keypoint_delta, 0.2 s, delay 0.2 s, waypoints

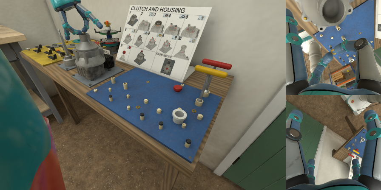R 394 -212 -61, 0 100 0, -68 0 73, 126, tips 0 -73 123, 72 0 123, 0 72 123, -72 0 123. L -208 94 474, 30 95 -4, 36 -7 93, 7, tips 0 11 111, 85 0 117, 0 -10 111, -85 0 117. Base. Head 47 37. Camera 1089, 0 61 79, 100 0 0

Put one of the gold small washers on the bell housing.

R500500501 L429519544496500494501499508t500498498i504500496m500502499 B499500500 E496497
